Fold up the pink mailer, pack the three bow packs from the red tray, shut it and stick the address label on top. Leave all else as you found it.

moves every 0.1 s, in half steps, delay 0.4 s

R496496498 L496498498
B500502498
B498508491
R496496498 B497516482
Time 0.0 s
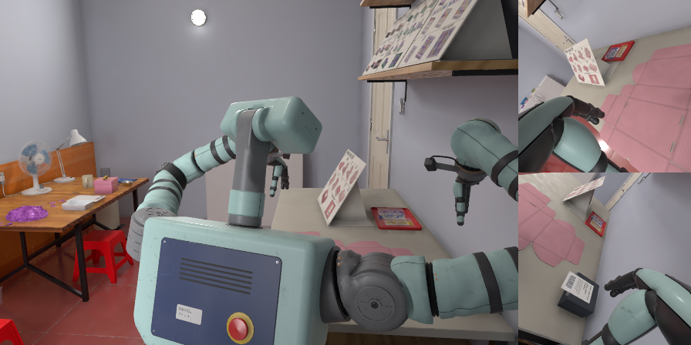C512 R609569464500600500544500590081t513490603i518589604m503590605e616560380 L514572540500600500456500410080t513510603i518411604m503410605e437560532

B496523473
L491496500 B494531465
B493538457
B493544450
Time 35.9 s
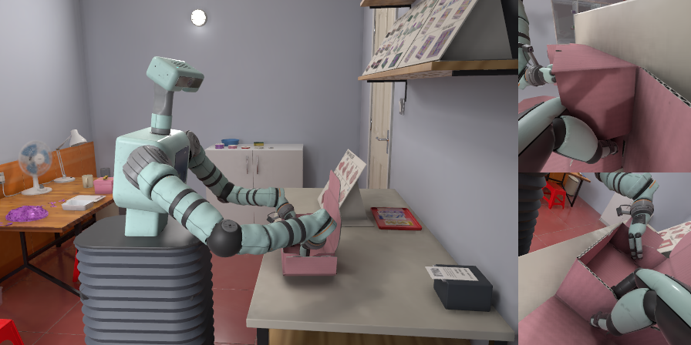C512 R532635545483598501506500600000t512533605i518542605m501543604e478588486 L542636603569573496506500600000t511466604i518456605m502456605e465609679

R500502500t502513495i499492496m501496498
Rt500499500i500501500m500501500
R500500500
Rt500499500i500502500m500502500
R500492500t500499500i500502500m499502500
R500460500501498494500t500497500i500504500m499504500
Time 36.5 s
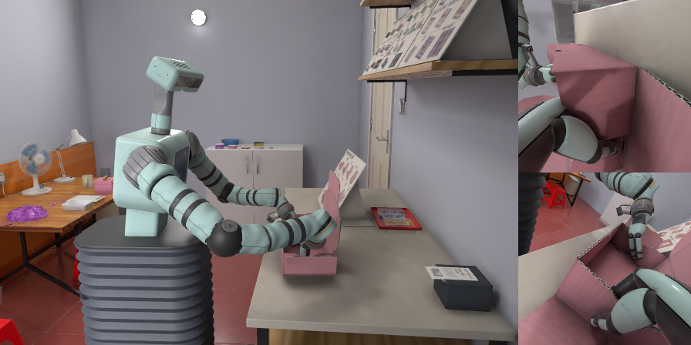C512 R532635545483598501506500600000t512533605i518543605m501543604e478588486 L542636603568573496505500600000t510466604i518456605m502456605e465609679

R503428499501498489500t500491499i500510499m500509500
R502418490501498487500t500487500i500515500m501513501
R504422473504500486500t500484500i500518500m501515501
R503434440510506487500t500487500i500515501m501515501
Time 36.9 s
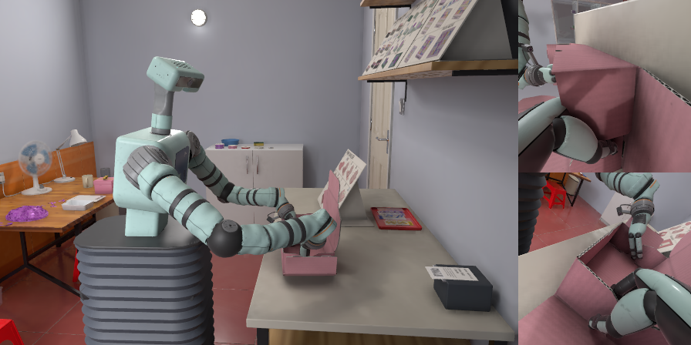C512 R532635545483599501505500600002t513530605i518545606m501545604e478588486 L542636602568573496505500600000t510466604i518456605m502456605e465609679

R503448407517512488500i500509500m502510500
R500462390520510489500
R498478385521508492500
R499496383520504496500
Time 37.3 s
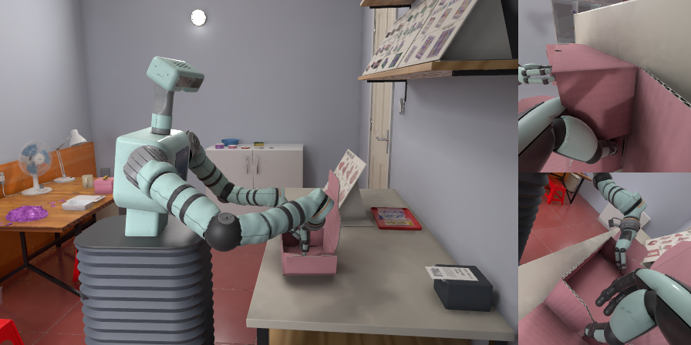C512 R533619542493600502505498600028t512518605i518560605m501558605e477581479 L542636603568573496505500600000t510466604i518456605m502456605e465609679

R497512386519502498500
R495536410516500499500
R496558437516500499500
R499582469516500499500
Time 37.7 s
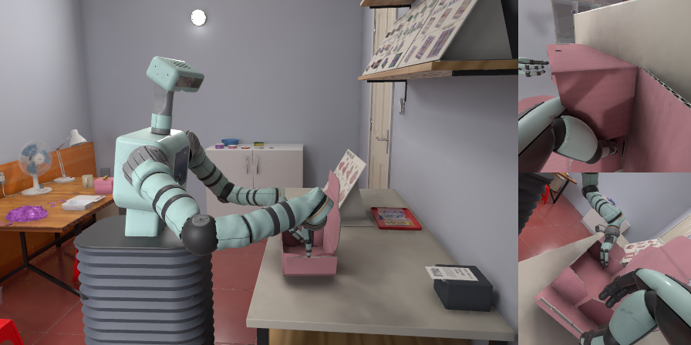C512 R534610520502599517511483598045t512511605i518568605m503568605e465578466 L542636602568573496505500600000t510466604i518456605m502456605e465609679

R499592493516500499500
R497562501
R498520504
hold
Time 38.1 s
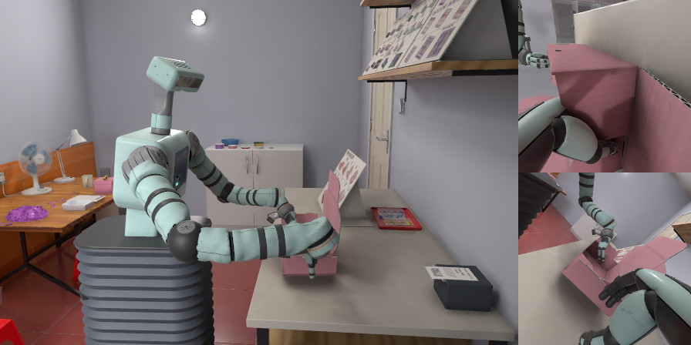C512 R533620499505595532511468594045t512511605i518568605m503568605e460584466 L542636602568573496505500600000t510466604i518456605m502456605e465609679

hold
R499498502500500500500
hold
R500490520
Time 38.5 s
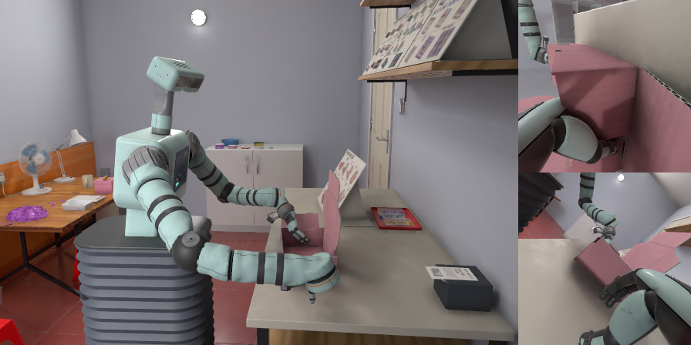C512 R533631499505593538511462592045t512511605i518568605m503568605e460588469 L542636602568573496506500600000t510466604i518456605m502456605e465609679

R503478552
R503464570499502502500
R501448569497500501500
R500442566497500501500
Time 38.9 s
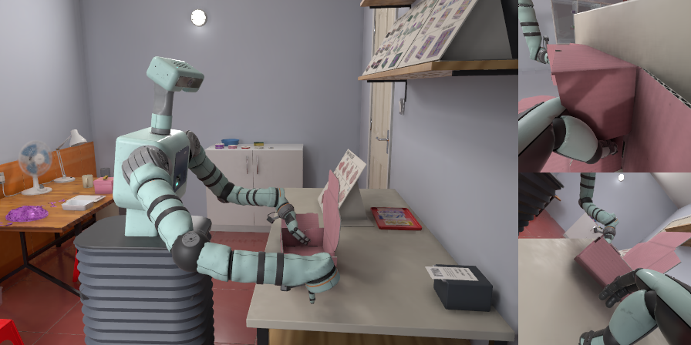C512 R533630499505593537511462592045t512511605i518568605m503568605e460589469 L542636602568573496506500600000t510466604i518456605m502456605e465609679

R501444569497500501500
R502450573497500501500
R502460578
R503472580502500496500
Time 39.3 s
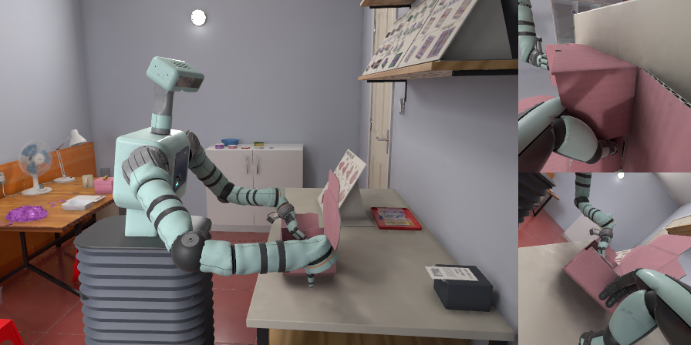C512 R534623512504593536511464592045t512511605i518568605m503568605e460588469 L542636602568573496505500600000t510466604i518456605m502456605e465609679

R503486585504500495500
R501508580506500487500
R502532567506502472500
R503554546500502467500
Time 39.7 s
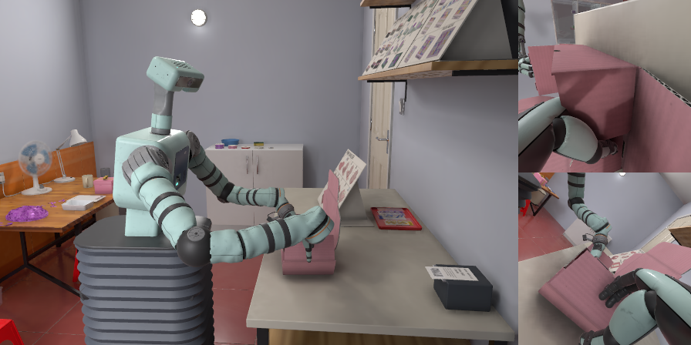C512 R534613527504594534512466593045t512511605i518568605m503567605e464586470 L542636602568573496506500600000t510466604i518456605m502456605e465609679

R504572520491502472500
R504578506479500484500
R504574506466498498500i499498500
R504552506468500503500i499497500
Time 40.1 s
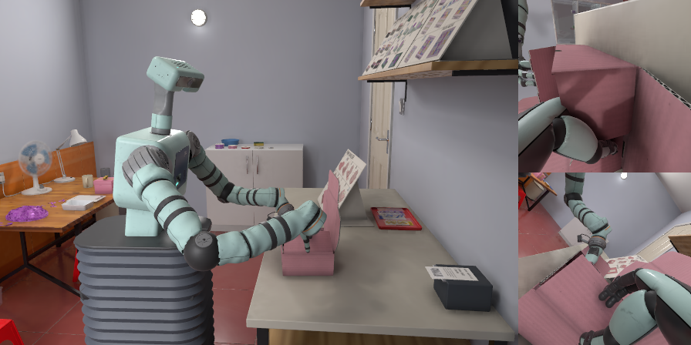C512 R536615544515592537508462592045t512511605i518568605m503568605e465593476 L542636602568573496506500600000t510466604i518456605m502456605e465609679

R501522503483500503500
hold
hold
Ri501498500
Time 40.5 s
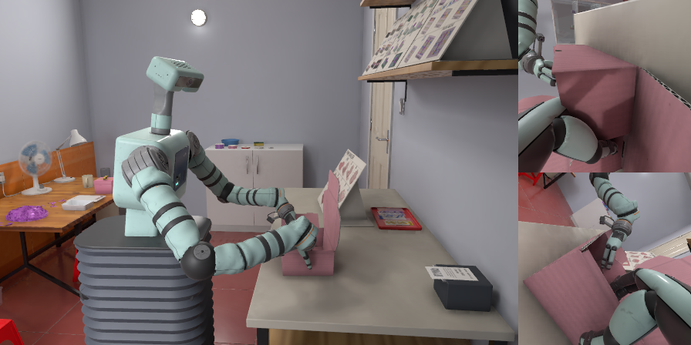C512 R537632547526594523503475597046t512510605i518570605m503568605e464599481 L542636602568573496505500600000t510466604i518456605m502456605e465609679

Rt500503500i501499500m500497500
R498498499498500499500t500505500i501500500m500495500
R498500499m501500500
R498500499497500501500t500505500m500501500
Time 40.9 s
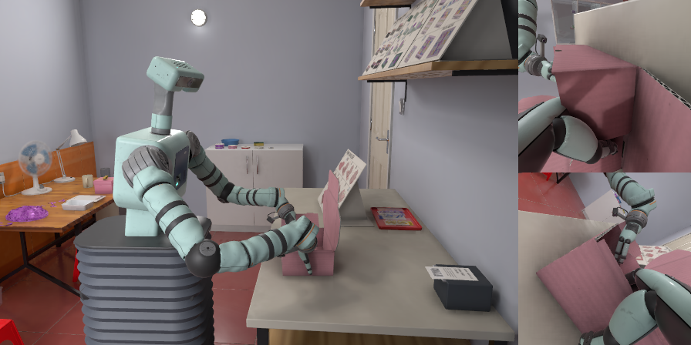C512 R537635547525596516503482598046t512510605i517569605m503568605e465598481 L542636602568573496505500600000t510466604i518456605m502456605e465609679

R498500499t500504500
R498500499491500500500t500504500
R498498499487500500500t500504500
R499498502485500500500t500504500
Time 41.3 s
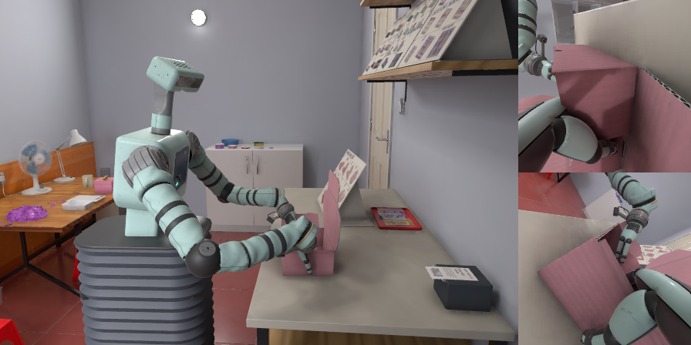C512 R537635547525596515503483599042t513514605i518569605m503568605e465598481 L542636602568573496505500600000t510466604i518456605m502456605e465609679

R499498502485500500500t500504500i500499500
R500498500484500501500t500504500
R500498500484500501500t500504500 Lt508471484i499518490
R500498500485500500500t500504500i500499500
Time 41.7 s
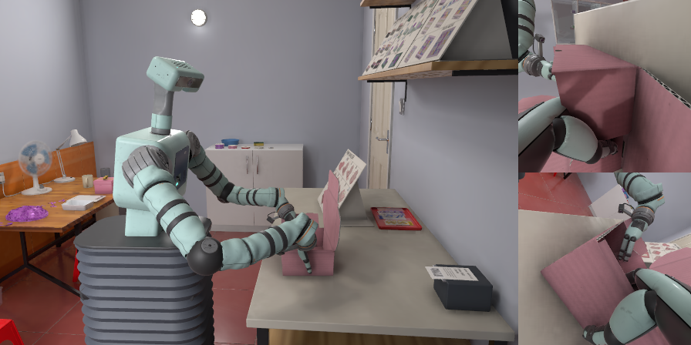C512 R537635546525597507504492600038t513520605i518570605m503569605e467596481 L542636602568573496505500600000t510466604i518456605m502456605e465609679

R500498500489500499500t500503500
R499500497504500500500t500503500i500499500
R498500495522500501500t500504500
R499500493529500500500t500504500i500499500
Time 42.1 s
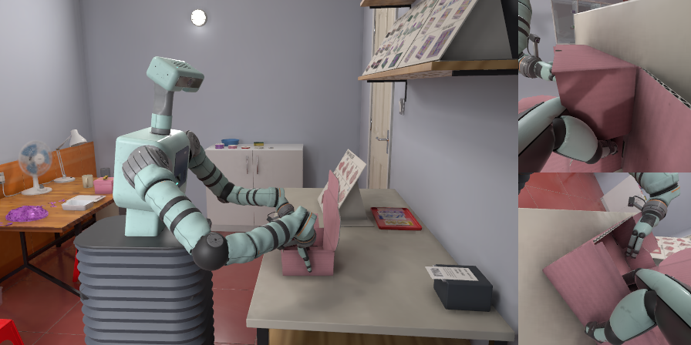C512 R537635546524597496503503600033t513524605i518571605m503569605e470593481 L542636602568573496505500600000t511466604i517456605m502456605e465609679

R501500494527500499500t500501500i500499500m500499500
R500498496518500499500t501510496i500491500m501495499
Rt502520491i499483498m501490498
Rt503527487i499477497m500486497
